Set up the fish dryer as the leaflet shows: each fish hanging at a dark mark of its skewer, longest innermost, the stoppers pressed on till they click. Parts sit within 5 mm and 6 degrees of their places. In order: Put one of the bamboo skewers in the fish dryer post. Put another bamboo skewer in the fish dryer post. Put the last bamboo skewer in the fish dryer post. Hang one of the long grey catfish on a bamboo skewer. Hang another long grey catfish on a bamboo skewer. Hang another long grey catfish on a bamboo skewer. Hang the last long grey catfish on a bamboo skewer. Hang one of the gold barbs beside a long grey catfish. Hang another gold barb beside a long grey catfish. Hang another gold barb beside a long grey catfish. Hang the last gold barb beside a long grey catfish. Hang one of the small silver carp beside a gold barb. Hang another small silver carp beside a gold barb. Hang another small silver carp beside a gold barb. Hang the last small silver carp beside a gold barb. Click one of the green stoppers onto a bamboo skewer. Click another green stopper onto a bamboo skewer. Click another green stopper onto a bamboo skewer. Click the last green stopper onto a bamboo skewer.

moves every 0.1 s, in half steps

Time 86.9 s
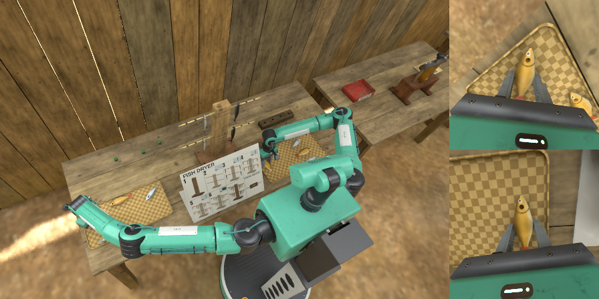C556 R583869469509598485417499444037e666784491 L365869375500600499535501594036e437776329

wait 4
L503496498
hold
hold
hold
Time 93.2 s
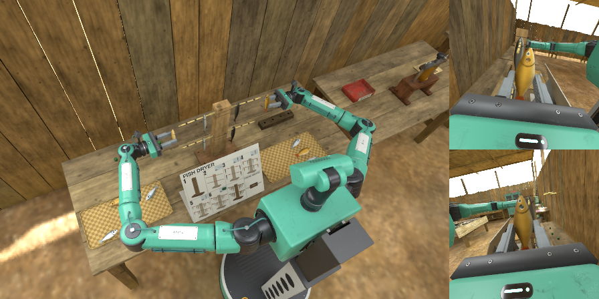C556 R569783509413482454453501588036e693792480 L460783450588500547547499412036e437778334

R483498507511500505500 L503500520e499494533
R466500515518498507500 L506502542501502502500e502496553
R464500512514498505500 L515500541
R473500497 L521500522
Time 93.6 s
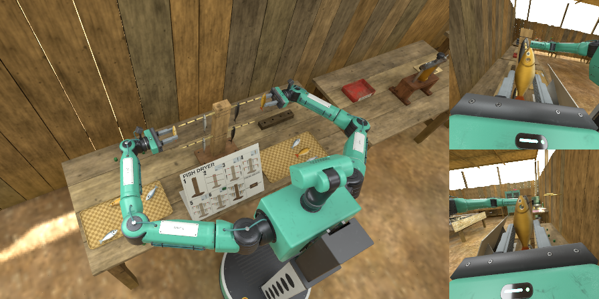C556 R564784512414483452452492587036e687793483 L461784457589500546546500411036e437778341

R477496482 L529496509
R473494477e479500508 L534494510
R462496478e471500511 L540496521
R453498480e467504512 L546498526
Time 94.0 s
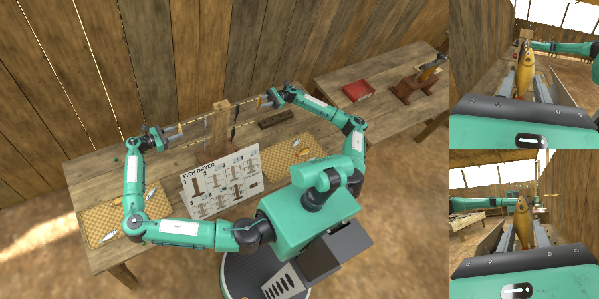C556 R558783508414483451452491587036e684793484 L468784460589500546546500411036e437777343

R450500479e465504513 L549498526
R452496475 L549494523
R456496473 L548494522
R456496473 L547496520
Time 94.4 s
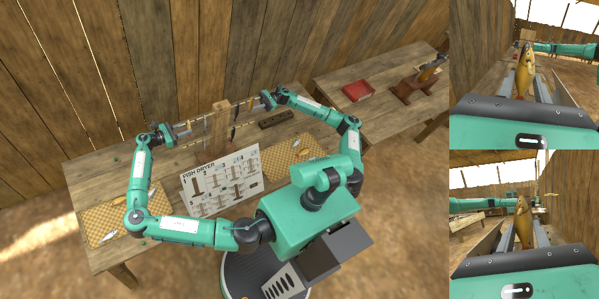C556 R547783503414483451452492587036e677794486 L478783465589500546546500411036e437778347

R462498478 L541498519
R470498482 L533498515
R485496489 L520498507
hold
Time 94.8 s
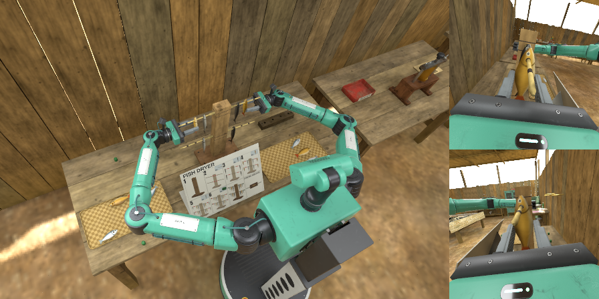C556 R541783500414483451452492587036e673795487 L484783469589500546546500411036e438779350

hold
hold
R502500499501500502515 L502498499500500500515
hold
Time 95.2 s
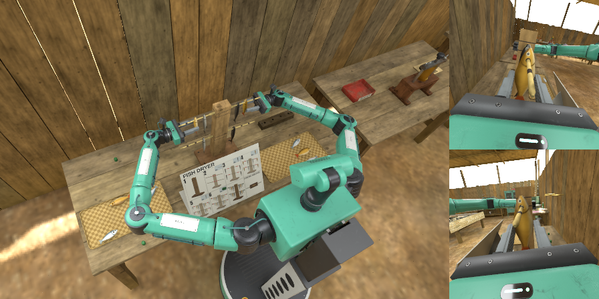C556 R541783500414483452452491587046e673795487 L484783469589500546546500411046e438779350

hold
hold
R506498501 L498498497
R523498508 L481498487
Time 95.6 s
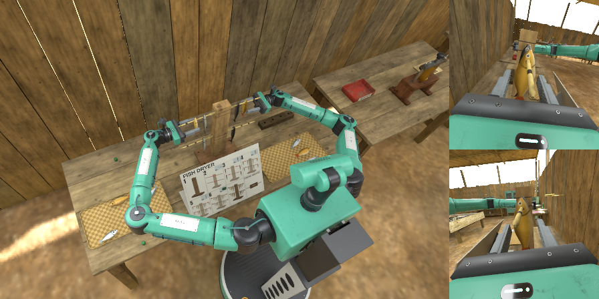C556 R541783500414483451452491587051e673795487 L484783469589500546546500411051e438779350

R544498520 L460498475
R572498534e542486489 L434498461
R585498542499500498500 L419498453497500500500
R568504529493498488500 L433504462486500501500e497486480
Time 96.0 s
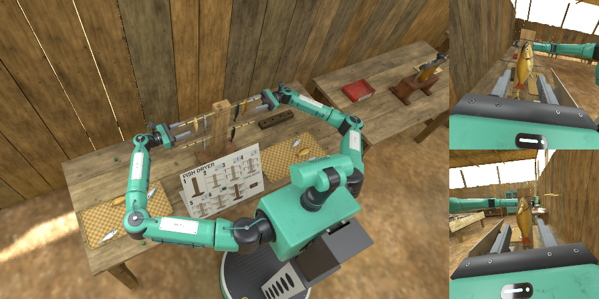C556 R551783506414483452453491588051e681793485 L474783463588500547547500412051e437779344

R543512511485496476500 L458512473473498500500
R530516500479496468500 L473518480464498499500
R530520498478498467505 L473522480460498499504
R530518498480498465500 L472520478460496499500
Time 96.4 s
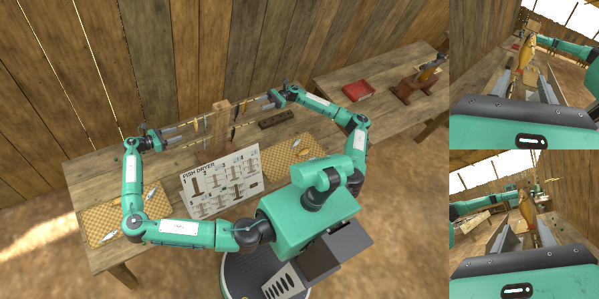C556 R561786508413494451451513586055e687787484 L464787457588511546548479415055e437775341

R532520496480500465500 L472522478460494499500
R532522496480500465500 L472522478460494499500
R530522498478502467500 L472522478460492499500
R530522498478504467500 L472522478460492499500
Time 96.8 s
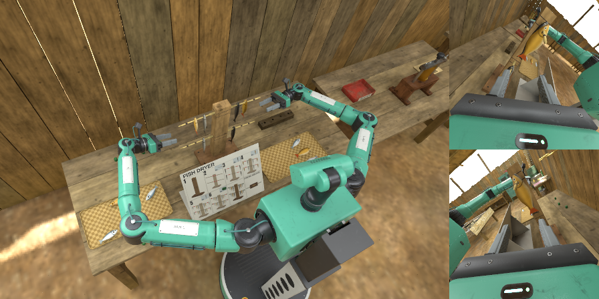C556 R567791508413507451456534583056e692781482 L458791454586522545550458425055e437772339

R531524495480504465500e510488497 L472524478463490500500e500480497
R532524494480506465500e514472495 L472524478463490500500
R534524495480508465500e515462494 L472524478461488501500
R534522495480508465500e515464494 L472524478461488501500
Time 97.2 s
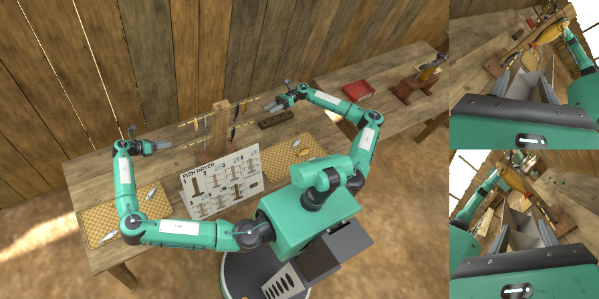C556 R574796508415523453473558577056e697775480 L451797449583536543555437446055e437767337

R532526494480508465500 L471526477463486500500
R531526495481510467500 L472526478464484502500
R532526494481512467500 L472526478464484502500
R534528492481514467500 L472528476464484502500
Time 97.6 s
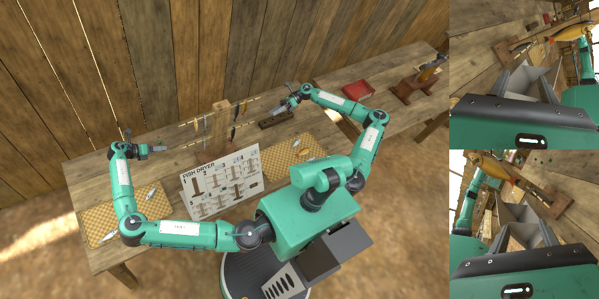C556 R580802507419537454494573568056e701771478 L445803444578547541560425471055e437766336

R534526492481514467500 L471526477464482502500
R534528492482514469500 L471526477465480503500
R534528492484516467500 L471528477465480503500
R534528492484518467500 L471528477467480502500
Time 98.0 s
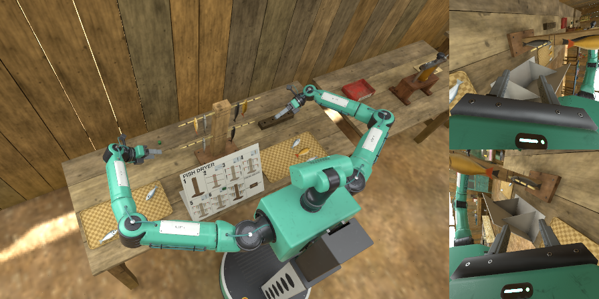C556 R586808506423547457516579559056e704768475 L439809440573557538563422496055e437764334

R534528492484520467500 L471528477467478502500
R534528492484520467500 L471528477468476504500
R533528491485520469500 L472528476468476504500
R533530491486522471500 L472530476469476505500
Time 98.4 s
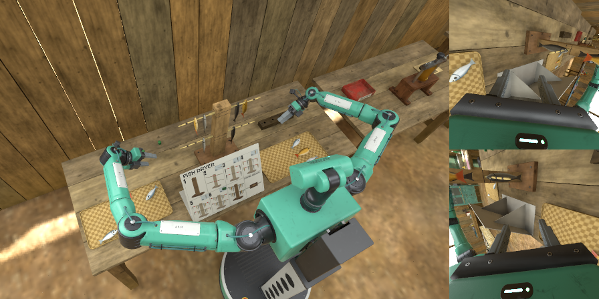C556 R594815504431561461545578543056e708766473 L432816435565568534562427528055e437763333

R534530492486522471500e507482492 L471530477469476505500
R536530491486524471500e507482492 L471530477469474505500
R535530490488524469500e507486492 L471528477471472504500
R536530488488526469500e511496492 L471528477472472506500
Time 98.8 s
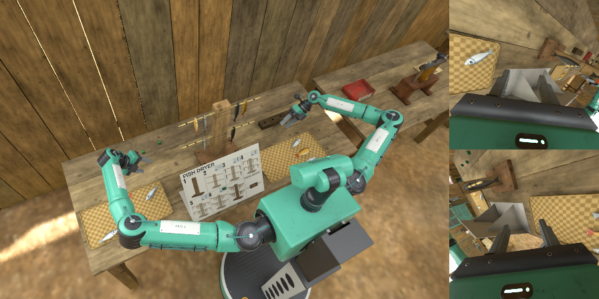C556 R601821503439572466567569526056e711763470 L426822430557577530556438555055e437761333

R536530491489526471500e511498492 L470530475473472507500
R536532491490526473500e507494492 L471530477473472507500e500504503
R536532491490528473500 L470534475475470506500e498516501
R535528490492530471500 L470530475475470506500
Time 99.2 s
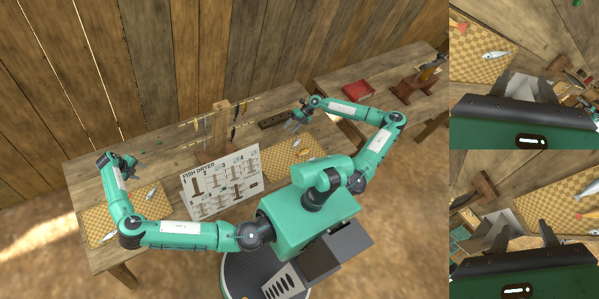C556 R607827501447580470581557509056e713762468 L420828426549584525546451574055e437761332

R536530488493530473500 L470528475476470508500e500504503
R536532488494530475500e510508493 L471528477477468509500e500510500
R536532491494530475500e510514493 L471530477477468509500e500508503
R535532490494530475500 L471532477479468508500
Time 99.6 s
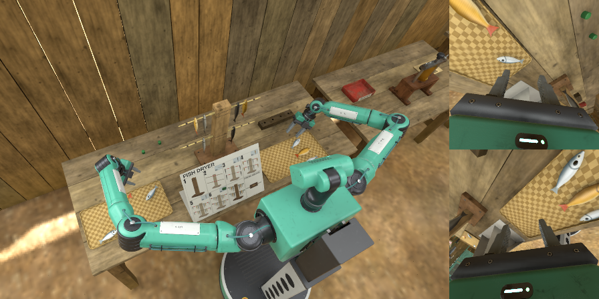C556 R615835499459588477591538485056e716764465 L413836421538591519527469591055e437763332

R536530488497532475500 L470530475480468510500
R536530488498532477500e510510493 L470530475481466511500e500510500
R537530490498534477500e508514494 L470528475481466511500e500514500
R537532490500534476500 L470530475483466510500
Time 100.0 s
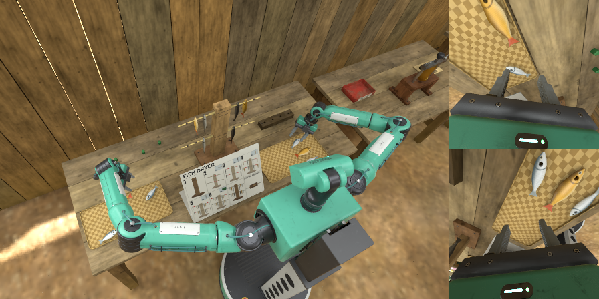C556 R623841497470594483590522462056e719766463 L406842416527595514506484599055e437764331

R535532490501534477500 L468530476484466512500
R535532490502534479500 L468530474484464512500e498514504
R536530488502534479500e506514495 L470528475485464513500e498518501
R537530490505534479500 L468530474487464512500e500512503
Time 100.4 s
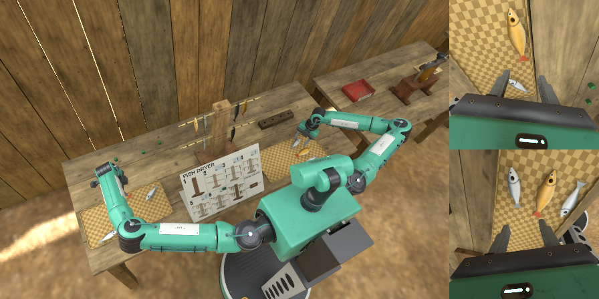C556 R630848496482598490581509441056e720768461 L400849411516598508481496598055e437766331

R537530490505534479500 L468528476488466514500e500502510
R537530490506536481500 L470530475488464514500
R536530488507536482500 L471528477489466515500
R530524490507530485500 L475524479492470513500e498516504
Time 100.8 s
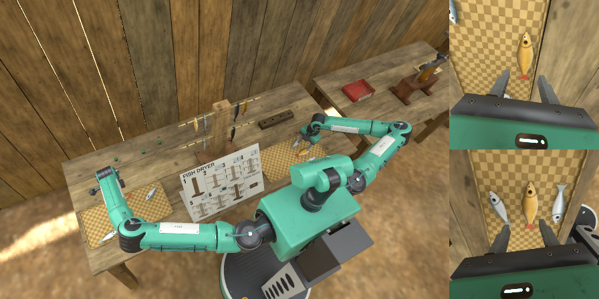C556 R636854494493600497566502425056e722770460 L394855407507600502460501592055e437767332

R524518492505522489500 L480516483495478511500e498516501
R512510496502512493500 L489510488496488505500
hold
R502498499
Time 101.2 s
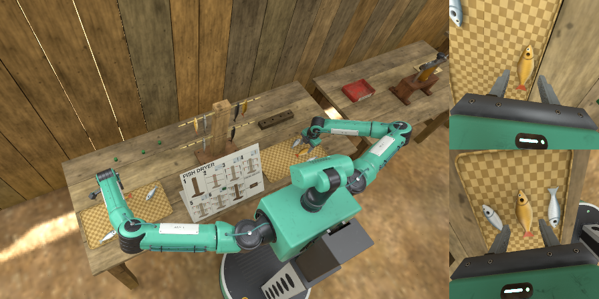C556 R640857493499600500555500417056e722770460 L390858404501600499448501586055e437769331

hold
R503502498 L502500499501500502500
R507524500 L503514498501498502500
R510542500500502500500 L504530499
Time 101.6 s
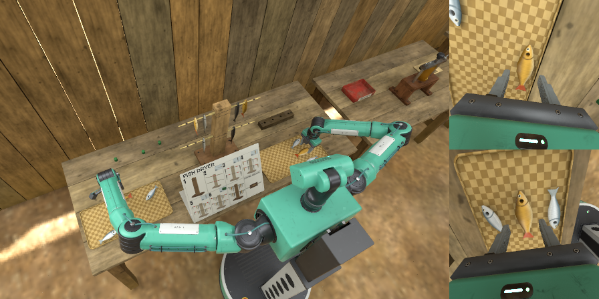C556 R641859493500600500555500417056e722770460 L390859404500600499448501585055e437769331

R508534501 L504538499
L503534500
L502522499
R500498497 L503510498
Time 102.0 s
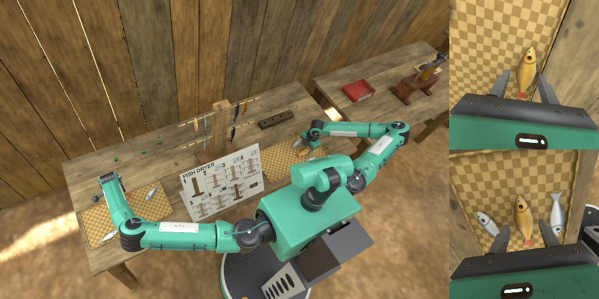C556 R642864493500600500555500416056e721771461 L390867404500600499447501585055e437772333

L511502485
L519498471
L518496470
L512498479
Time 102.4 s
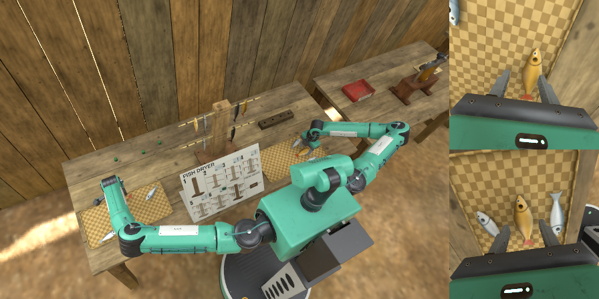C556 R641864493500600500555500416056e721771461 L393867401500600499447500585055e437772328

R502498499 L502500499
R500502500 L493500515
R500516500 L492504516
R502528499e493512510 L496508505
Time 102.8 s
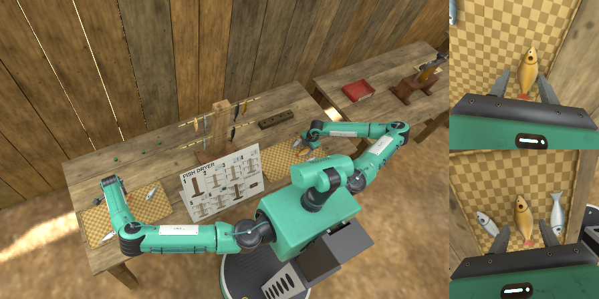C556 R641865493500600500555500416056e720771461 L392868401500600499448501585055e437772330

R503524498e495516506 L502508499e499506506
R502512499e496510501 L502504499e499498508
Re497504502
hold
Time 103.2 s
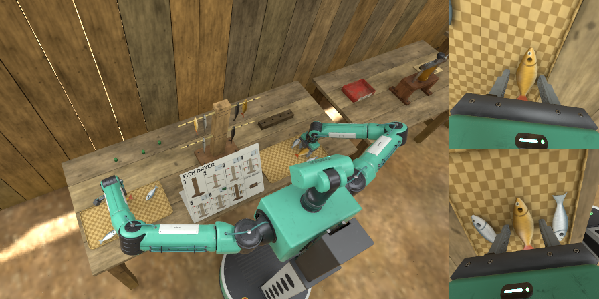C556 R642869493500600500555500416056e720773462 L392869401500600500447500585055e437772331

hold
R502498499500500500478 L502498499500498500479
hold
hold
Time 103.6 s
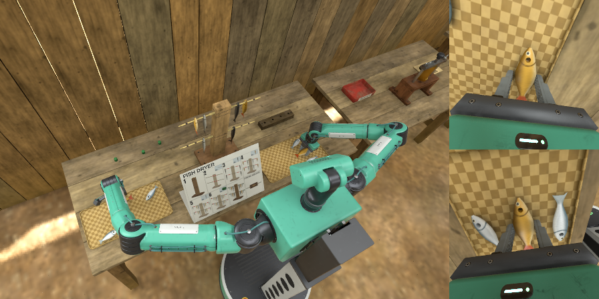C556 R642869493500600500555500416038e720773462 L392869401500600499447501585038e437772331

hold
hold
hold
R500482497 L503480498
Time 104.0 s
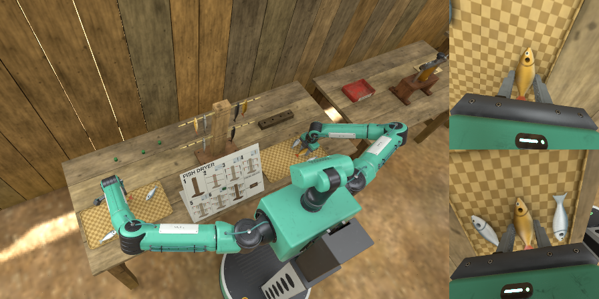C556 R642868493500600500555500416036e720773462 L392869401500600499447501585036e437772331

R500466497 L503464498
R502456499 L500454497
R502458499498498501500 L502456499502502499500
R496470501498488507500 L505468504504514495500
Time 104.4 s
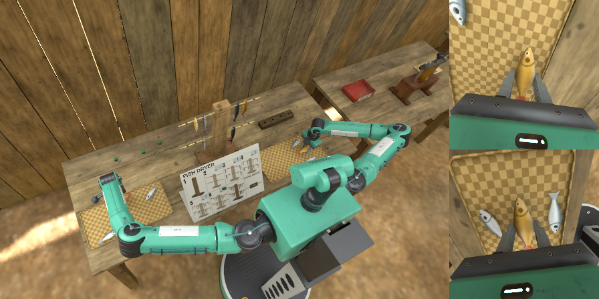C556 R641860493499600499556500417036e722772459 L393861401501600500448500585036e437770328

R490482500495476511500 L510480507507526490500
R488486501495470514500 L513486508508532487500
R486486501495466516500 L514486509509534486500
R484486499496466518500 L517484513512536486500
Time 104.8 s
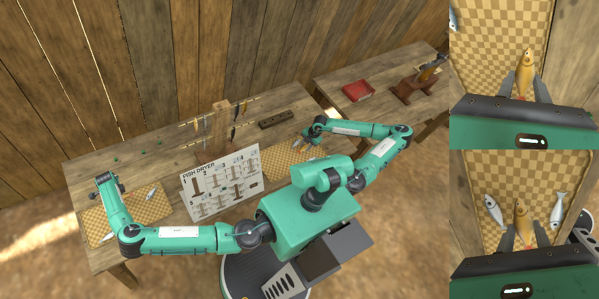C556 R639858494491599495570503429036e724772458 L394858403510599504466499594036e437770328

R484488499496466518500 L518484514515536487500
R484488502497466520500 L519486513515536487500
R482488503498466521500 L519486513516536488500
R480486503500466520500 L521486515516536488500
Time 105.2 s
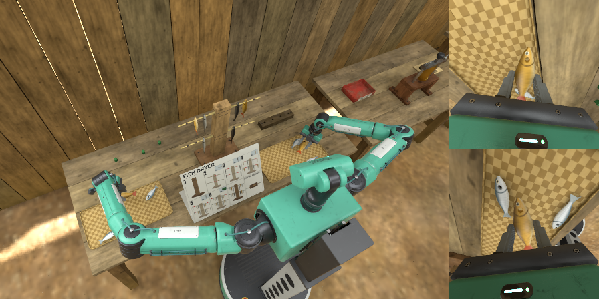C556 R635855494478597488586514451036e724773457 L399855407522597512494489599036e437772328

R480486503500466520500 L519486513517534490500
R478486501501466522500 L520484517517534490500
R477488502501468522500 L522486516520534490500
R478488504504468522500 L525486517520534490500
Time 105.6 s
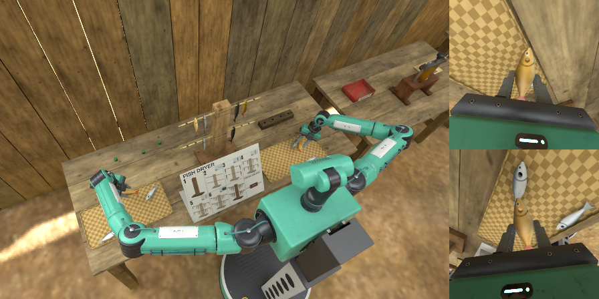C556 R630853495467593482592527472036e724773457 L403853410533593518517476595036e437773329

R477488502504468522500 L522486516521532492500
R477486502505468524500e492496513 L523486518521532492500
R475486503505468524500 L524486520523532491500
R475486506508470524500 L525486521524532492500
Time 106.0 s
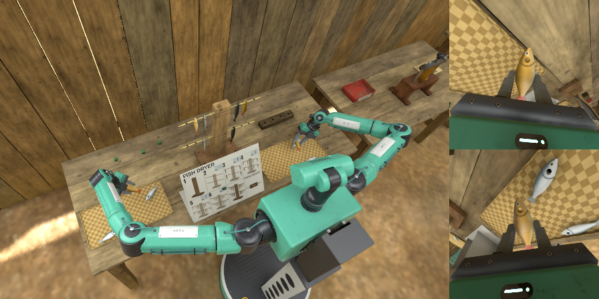C556 R625850496458588477591541492036e722772459 L407850414542588522534462586036e437775330

R474488504508472524500 L526488518525532494500
R474488504509472526500 L527486520525532494500
R474488504509470526500 L527486520527530493500
R474488504510472525500 L527486523528528494500
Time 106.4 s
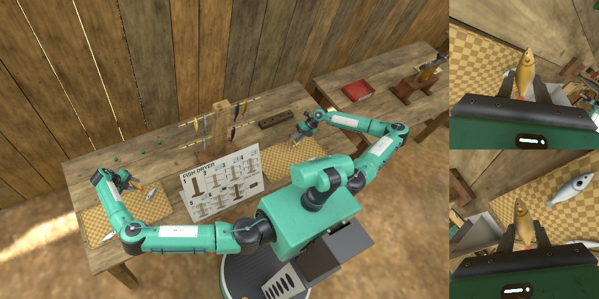C556 R619848497447580471580558516036e721773461 L412848419553580528551443565036e437777332

R471486504512472526500 L525488521528528494500
R471486504513474528500 L528486522529528496500e499506518
R472488506512474526500e485506516 L528486522529528496500
R472488506513474528500e481504519 L529486523531526495500
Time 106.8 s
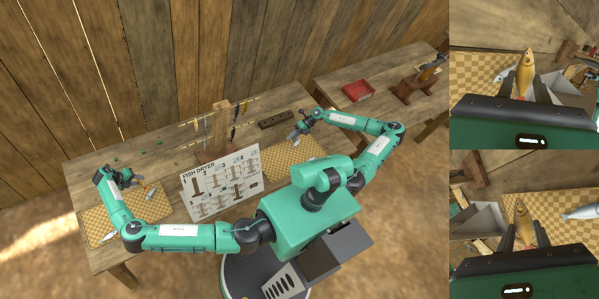C556 R613846498439572467563570535036e718775464 L418845424562572532560430540036e437779334

R469486505513476528500 L529486523531526495500
R469488505516478528500 L529488523532524496500
R469486505516478528500 L530486525533524498500
R469488505516478528500 L530488525533522498500
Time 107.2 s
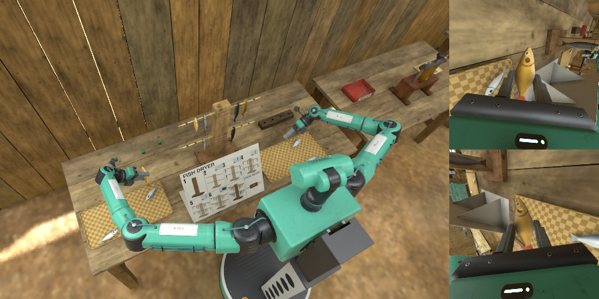C556 R606843500431562463541576551036e715777467 L424843430569562536563423511036e437782336

R468486506516478528500 L530486525535522497500
R469486508517480530500 L530488525535520497500
R469488505517482530500 L530486525536520498500
R469488505518482531500 L530486525536518498500
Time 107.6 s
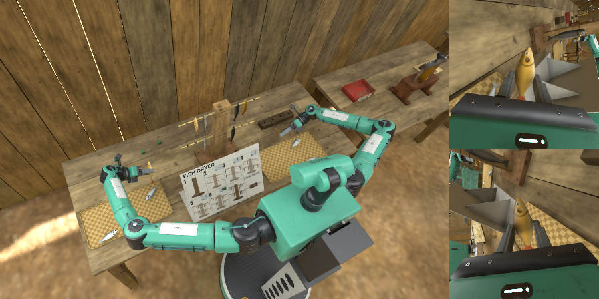C556 R599841501425551459516575564036e711780470 L430841435576551540561423482036e437785338

R468486506520482530500 L530486525536518498500
R468486506520484530500 L530486525536516498500
R468488506520486530500 L532486526537516500500
R468488506520486530500 L532486526537514500500
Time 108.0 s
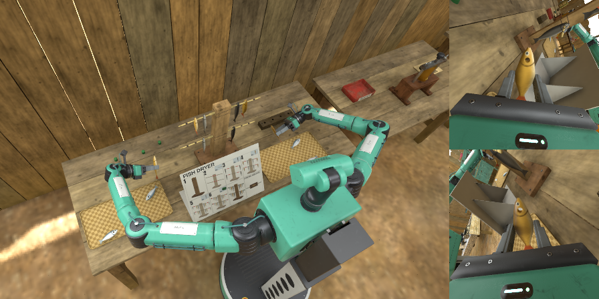C556 R592839503419540457492566575036e707785472 L436838441581540543557431456036e438789341

R467486509521488532500 L532488526539514499500
R466486508521488532500 L530488528540512501500
R468488506521488532500e470522517 L530486525540512501500
R468486506521490532500e471526514 L532484526540510501500
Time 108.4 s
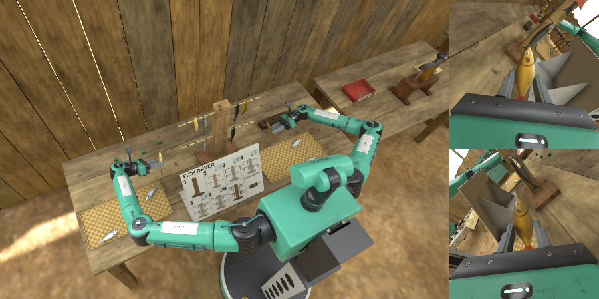C556 R585836505416528454472550582036e702790475 L442836447585527545552447433036e439794344

R467484509521492532500e471530511 L532486526540510501500
R468486506521492532500e468534511 L532486526540508501500
R468488506522494531500e468534511 L532486526540506501500
R467488509524496532500e468532511 L532488526540506501500
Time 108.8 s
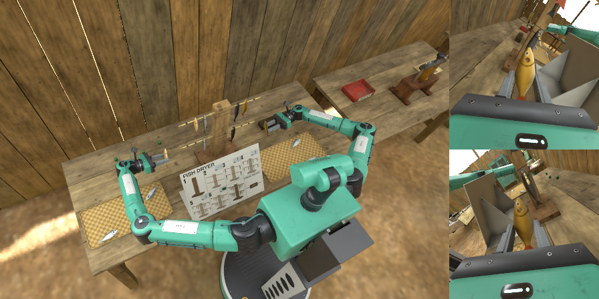C556 R578834507413516453459529586036e697796477 L448834453587515546548469418036e441799347

R466486508522496533500 L532486526540506501500
R469484508522496533500 L532486526540504501500e512520526
R469486505522498531500 L529486526538502502500
R476488505518500524500 L523488518530500500500
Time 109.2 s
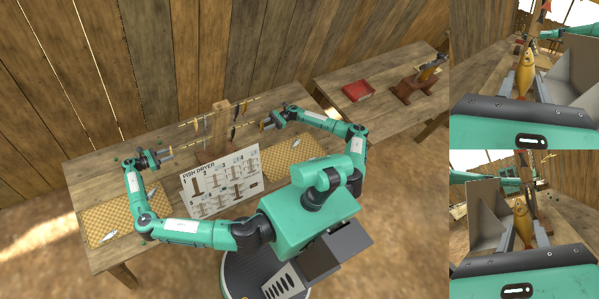C556 R571831508412503453453505588036e690802478 L454831459589503546546494412036e443803352

R485492503511500515500 L515492511520500500500
R493496500505500506500 L508494504510500500500
R499496498
hold
hold
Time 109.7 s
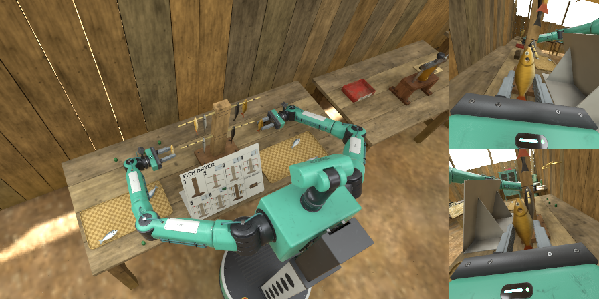C556 R569831509412500453453500588036e688805479 L455831460589500546546499411036e444805353

R483498507 L524502485505500504500
R465500516 L541504475509500506500
R463498507 L541502482506500505500
R471498494 L529498499
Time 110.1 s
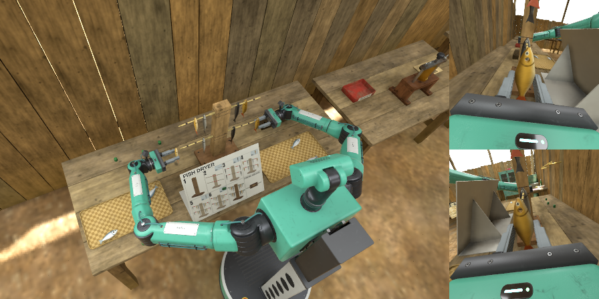C556 R565831511412500453453500588036e683806481 L461831457589500546546504412036e443805347

R475498486 L530498510501500502500
R471500484 L533498515
R461498481 L541496519
R455496479 L545496521
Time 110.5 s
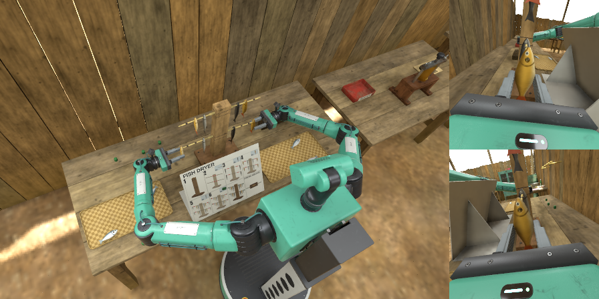C556 R557831508412500453453500588036e680807481 L468831460588501547547505412036e443806348

R451496477 L550496521
R452496475e467504509 L550496521e504502519
R454496474501500502500e467504509 L549494523
R457496475e469506508 L547494523
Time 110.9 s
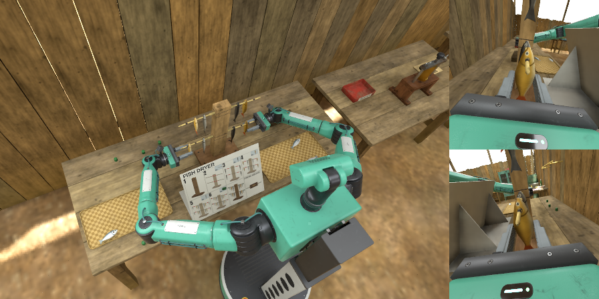C556 R547830503412500453453500588036e674808483 L478831465589501547546505412036e444807351

R462496478 L541498519
R470496482 L533496515
R483496487 L520496507
R495498494
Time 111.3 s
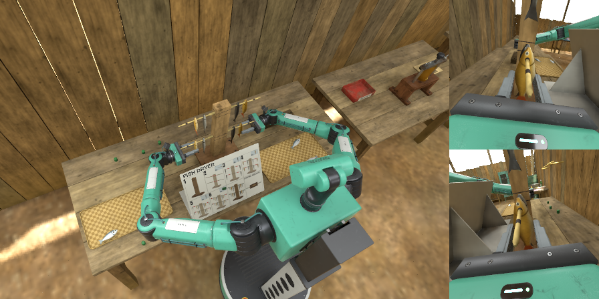C556 R541830499412500453453500588036e670809483 L485831469588501547547505412036e445808353

hold
hold
R502498499500500500515 L500498497500500500515
hold
